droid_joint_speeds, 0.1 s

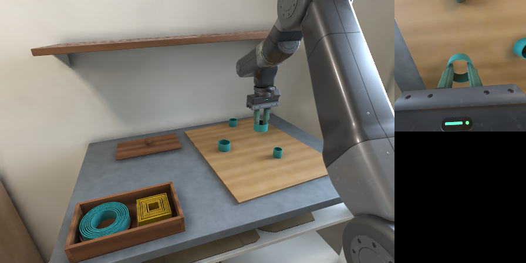R joints 7 50 61 0 70 -8, 664 -146 79, 0 -1 -100, -1 100 -1, 27. Torso joints 437. Base. Camera -43 304 437, 88 -23 -42, -28 -96 -5

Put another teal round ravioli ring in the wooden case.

[-0.36, -0.28, 0.52, 0.00, -0.24, 0.36, 0.73, 0.000, 0.000, 0.000, 0.00]
